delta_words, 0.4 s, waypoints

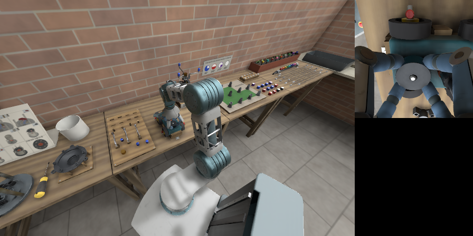R -30 613 533, 8 100 4, 29 -6 95, 46, tips 0 -34 154, 32 0 155, 0 31 155, -32 0 155. Base. Head -54 46. Camera 1558, 0 72 69, 100 0 0

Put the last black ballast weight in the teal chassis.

R down 4 close 15t500524490i461499477m500463479r539499477 B500500500
